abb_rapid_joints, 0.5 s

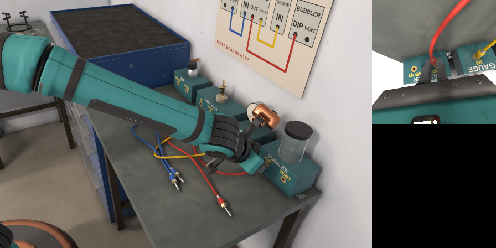R joints 31 7 110 37 27 -51, 756 -346 49, 68 -9 -73, 14 99 0, 13. Camera 232 -662 606, 51 62 -59, 79 -61 4
MoveAbsJ [30.9,7.5,109.6,36.7,26.6,-50.6], vmax, fine, tool0;
g_MoveTo 13.3;

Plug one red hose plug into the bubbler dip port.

MoveAbsJ [30.3,8.8,108.0,36.6,25.9,-50.1], vmax, fine, tool0;
g_MoveTo 0.2;
